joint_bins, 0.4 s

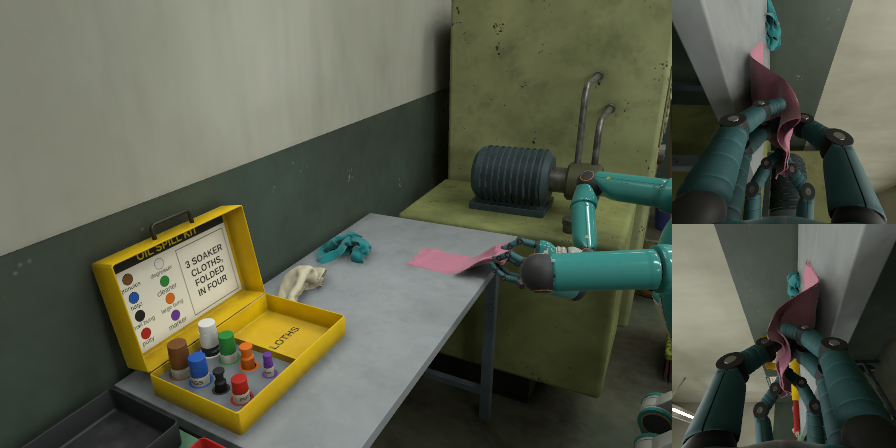R joints 107 51 -111 125 -26 -91 -58, 573 -55 912, 97 25 4, 3 1 -100, 0, tips 0 -6 145, 12 4 147, -12 4 147. L joints 106 47 -108 123 -24 -93 -61, 576 38 912, 97 -23 4, -4 1 100, 0, tips 0 9 146, 12 -6 148, -12 -4 147. Torso joints 385. Base. Camera 178 1518 1643, 51 -78 -37, -84 -53 -6

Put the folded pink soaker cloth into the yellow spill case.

149 146 146 147 173 147 117 0 128 128 128 128 128 128 128 128 128 147 143 149 147 175 141 115 1 128 128 128 128 128 128 128 128 128 128 128 128 128
